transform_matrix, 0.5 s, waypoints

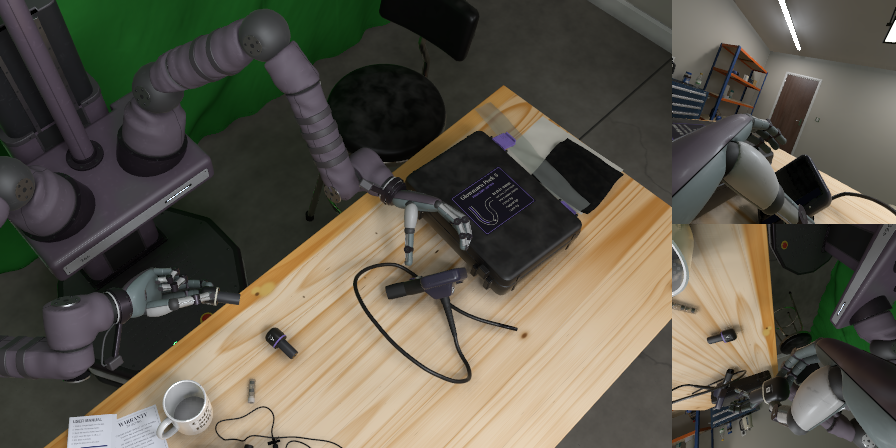R 560 -46 222, 55 83 -5, -60 34 -73, 24, tips 15 29 139, 23 72 140, 7 65 139, -9 36 57, -23 36 52. L 756 382 118, 83 -43 -34, -55 -74 -40, 104, tips 15 18 140, 21 -101 140, 4 -101 140, -13 -102 136, -27 -105 121. Camera 1139 -265 1428, -37 35 -86, 68 73 1
right matrix: 0.587 -0.595 0.548 0.560 -0.430 0.344 0.834 -0.046 -0.685 -0.726 -0.054 0.222; gripper: 0.024; thumb: 0.015 0.029 0.139; index: 0.023 0.072 0.140; middle: 0.007 0.065 0.139; ring: -0.009 0.036 0.057; little: -0.023 0.036 0.052
left matrix: 0.079 -0.547 0.833 0.756 -0.520 -0.736 -0.434 0.382 0.851 -0.399 -0.342 0.118; gripper: 0.104; thumb: 0.015 0.018 0.140; index: 0.021 -0.101 0.140; middle: 0.004 -0.101 0.140; ring: -0.013 -0.102 0.136; little: -0.027 -0.105 0.121

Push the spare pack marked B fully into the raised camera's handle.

right matrix: 0.588 -0.595 0.548 0.560 -0.429 0.345 0.835 -0.046 -0.686 -0.726 -0.052 0.222; gripper: 0.009; thumb: 0.018 0.058 0.127; index: 0.020 0.049 0.132; middle: 0.007 0.056 0.136
left matrix: 0.080 -0.546 0.834 0.810 -0.520 -0.737 -0.433 0.351 0.850 -0.399 -0.343 0.093; middle: 0.004 -0.101 0.141; ring: -0.012 -0.102 0.136
